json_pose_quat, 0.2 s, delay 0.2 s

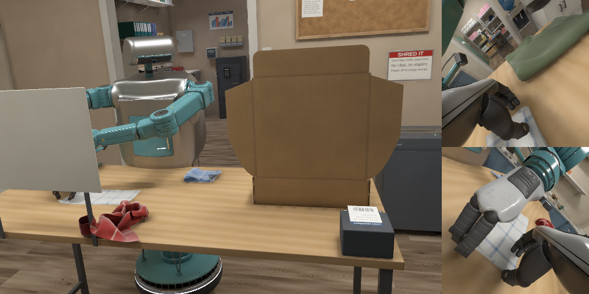R 539 -185 22, 0 3 -100, -3 100 3, 40, tips 15 19 124, 21 74 126, 4 74 125. L 447 -192 23, -1 0 -100, -11 99 1, 40, tips 15 -19 124, 22 -74 125, 4 -74 125. Base. Camera 1636 756 536, -93 -27 -27, -26 96 -7
{"right": {"position": [0.539, -0.185, 0.022], "rotation": [0.000, 0.013, -1.000, -0.017], "gripper": 0.040, "thumb": [0.015, 0.019, 0.124], "index": [0.021, 0.074, 0.126], "middle": [0.004, 0.074, 0.125]}, "left": {"position": [0.447, -0.192, 0.023], "rotation": [0.005, 0.053, -0.999, -0.003], "gripper": 0.040, "thumb": [0.015, -0.019, 0.124], "index": [0.022, -0.074, 0.125], "middle": [0.004, -0.074, 0.125]}, "base": [0.000, 0.000, 0.000]}

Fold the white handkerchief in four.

{"right": {"position": [0.539, -0.185, 0.011], "index": [0.021, 0.074, 0.125]}, "left": {"position": [0.447, -0.192, 0.012], "index": [0.021, -0.073, 0.125], "middle": [0.004, -0.075, 0.125]}}
